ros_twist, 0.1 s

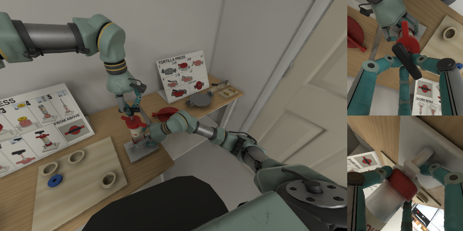R 502 -11 53, 32 72 -61, -92 8 -38, 61, tips 0 -33 146, 31 18 147, -37 28 148. L 505 0 260, 0 -1 -100, -94 35 0, 14, tips 0 20 146, 9 -8 144, -10 -8 143. Base. Camera 102 -30 574, 68 -25 -69, -35 -94 0

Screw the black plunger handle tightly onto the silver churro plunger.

right_twist: {linear: {x: 0.000, y: 0.000, z: 0.000}, angular: {x: 0.00, y: 0.00, z: 0.00}}
right_gripper: {position: 0.046}
right_thumb: {thumb_x: 0.000, thumb_y: 0.000, thumb_z: 0.000}
right_index: {index_x: 0.000, index_y: 0.000, index_z: 0.000}
right_middle: {middle_x: 0.000, middle_y: 0.000, middle_z: 0.000}
left_twist: {linear: {x: 0.000, y: 0.000, z: 0.000}, angular: {x: 0.00, y: 0.00, z: 0.00}}
left_gripper: {position: 0.000}
left_thumb: {thumb_x: 0.000, thumb_y: 0.000, thumb_z: 0.000}
left_index: {index_x: 0.000, index_y: 0.000, index_z: 0.000}
left_middle: {middle_x: 0.000, middle_y: 0.000, middle_z: 0.000}
cmd_vel: {linear: {x: 0.000, y: 0.000}, angular: {z: 0.00}}
